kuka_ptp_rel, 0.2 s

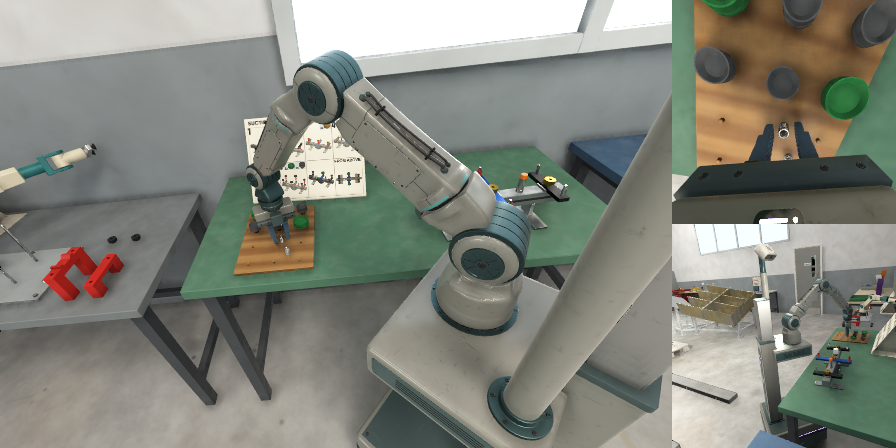R joints -11 46 -6 93 6 41 30, 614 64 832, 0 -1 -100, -46 -89 0, 29. Torso joints 512. Base. Camera -33 451 1451, 56 -54 -63, -74 -66 -9

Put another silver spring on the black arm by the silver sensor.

PTP_REL {A1 0.00, A2 0.05, A3 0.00, A4 -0.03, A5 0.01, A6 0.01, A7 0.01}
GRIP(0.1)
